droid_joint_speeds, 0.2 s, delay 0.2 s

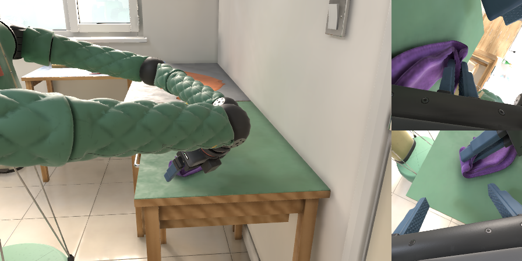R joints 93 61 -105 98 132 -79 -96, 706 -319 837, -38 55 -74, 83 57 0, 100. L joints 75 12 -87 79 132 -79 3, 686 -225 807, -69 -46 -56, -46 -31 83, 8. Torso joints 553. Base. Camera 671 -1067 1220, 7 93 -35, 100 -8 0

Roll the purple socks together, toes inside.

[0.00, 0.00, 0.00, 0.00, 0.00, 0.00, 0.00, 0.09, 0.00, 0.01, 0.00, 0.01, 0.00, 0.03, 0.03, 0.88, -0.001, 0.000, 0.000, 0.00]
